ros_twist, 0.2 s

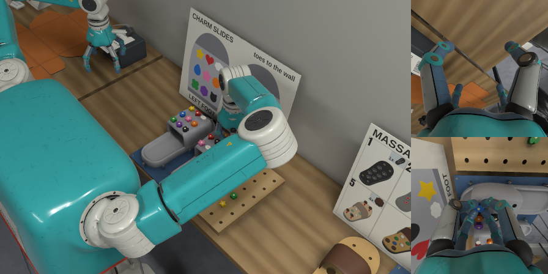R 472 -96 90, -1 0 -100, -76 65 0, 12, tips 0 -12 122, 12 0 123, 0 13 123, -13 0 122. L 346 350 157, 0 0 -100, 6 -100 0, 109, tips 0 61 123, 61 0 123, 0 -61 123, -61 0 123. Base. Camera -151 -773 1075, 42 54 -73, 78 -62 -1

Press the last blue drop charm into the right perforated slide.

right_twist: {linear: {x: -0.004, y: 0.001, z: -0.045}, angular: {x: 0.00, y: 0.00, z: 0.00}}
right_gripper: {position: 0.000}
right_thumb: {thumb_x: 0.000, thumb_y: 0.035, thumb_z: -0.030}
right_index: {index_x: -0.051, index_y: 0.000, index_z: -0.048}
right_middle: {middle_x: 0.000, middle_y: -0.051, middle_z: -0.048}
right_ring: {ring_x: 0.051, ring_y: 0.000, ring_z: -0.045}
left_twist: {linear: {x: -0.002, y: 0.000, z: 0.001}, angular: {x: 0.00, y: 0.00, z: 0.00}}
left_gripper: {position: 0.108}
left_thumb: {thumb_x: 0.000, thumb_y: 0.000, thumb_z: 0.000}
left_index: {index_x: 0.000, index_y: 0.000, index_z: 0.000}
left_middle: {middle_x: 0.000, middle_y: 0.000, middle_z: 0.000}
left_ring: {ring_x: 0.000, ring_y: 0.000, ring_z: 0.000}
cmd_vel: {linear: {x: 0.000, y: 0.000}, angular: {z: 0.00}}
